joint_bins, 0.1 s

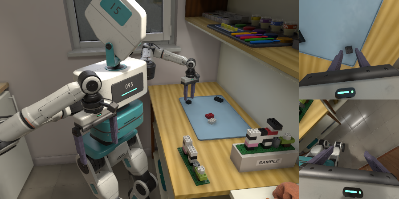R joints 105 73 -69 133 -61 113 -114, 278 -290 262, 0 0 -100, 0 -100 0, 128. L joints 80 132 -98 106 -88 74 -45, 104 634 50, 0 0 -100, -31 -95 0, 50. Torso joints 337. Base. Camera 822 -655 775, -58 68 -45, 77 64 -2

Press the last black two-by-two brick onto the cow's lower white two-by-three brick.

128 128 128 128 128 128 128 255 129 126 122 126 127 123 129 100 128 128 128 128
